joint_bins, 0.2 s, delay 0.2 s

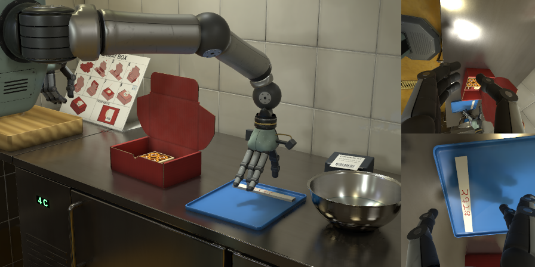R joints 90 29 -125 51 -63 22 -68, 651 -361 49, -3 0 -100, -100 -8 3, 121, tips 0 -70 145, 23 98 133, 0 69 147, -23 99 132. L joints 124 65 -123 131 -64 3 -21, 458 255 224, 22 -19 -96, 98 9 20, 29, tips 0 24 145, 23 -22 147, 0 -23 146, -23 -23 146. Torso joints 820. Base. Camera -647 -1257 632, 73 63 -28, 65 -76 0

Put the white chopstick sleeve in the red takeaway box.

128 128 128 128 128 128 128 226 128 128 129 128 128 128 128 126 129 128 128 128 128 128 128 128 128 128 128 60 128 128 128 128 128 128 128 128 128 128 128 128 128 128 128 128
